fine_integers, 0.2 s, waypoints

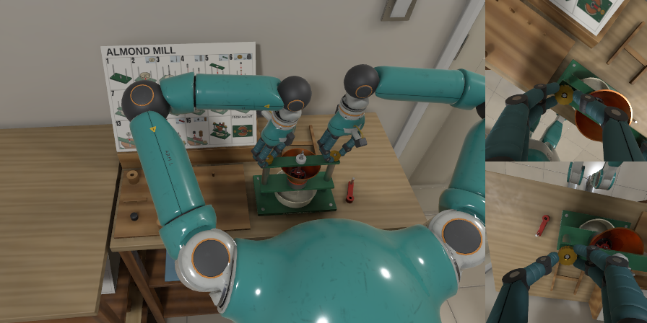R 405 -113 180, 1 0 -100, -22 98 0, 20, tips 0 -19 145, 12 19 146, -12 17 146. L 406 66 180, 12 13 -98, 53 -85 -4, 19, tips 0 18 145, 12 -18 147, -12 -19 146. Base. Camera -191 207 890, 63 -8 -77, -9 -100 2
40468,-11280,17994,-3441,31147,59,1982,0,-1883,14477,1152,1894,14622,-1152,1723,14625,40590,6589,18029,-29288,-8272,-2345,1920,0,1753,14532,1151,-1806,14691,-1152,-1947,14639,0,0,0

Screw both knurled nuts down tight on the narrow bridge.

40421,-11329,17993,4060,31066,28,484,0,-545,13948,1151,837,14317,-1151,569,14233,40571,6591,18029,-30771,-1221,-2629,461,0,301,13946,1151,-505,14257,-1152,-740,14240,10,-6,-1
